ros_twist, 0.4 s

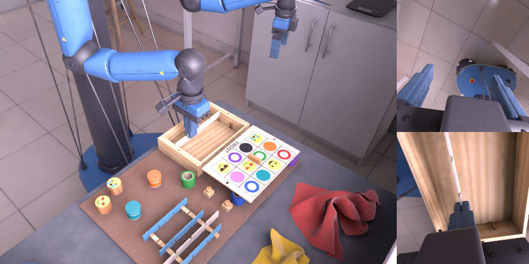R 375 -188 815, -1 1 -100, 96 -29 -1, 1. L 481 300 855, 0 0 -100, 0 -100 0, 94. Base. Camera 702 -821 1490, -31 65 -69, 90 43 0

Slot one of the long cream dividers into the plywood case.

right_twist: {linear: {x: 0.001, y: 0.000, z: -0.026}, angular: {x: 0.00, y: 0.00, z: 0.00}}
right_gripper: {position: 0.000}
left_twist: {linear: {x: 0.000, y: 0.000, z: 0.000}, angular: {x: 0.00, y: 0.00, z: 0.00}}
left_gripper: {position: 0.094}
cmd_vel: {linear: {x: 0.000, y: 0.000}, angular: {z: 0.000}}
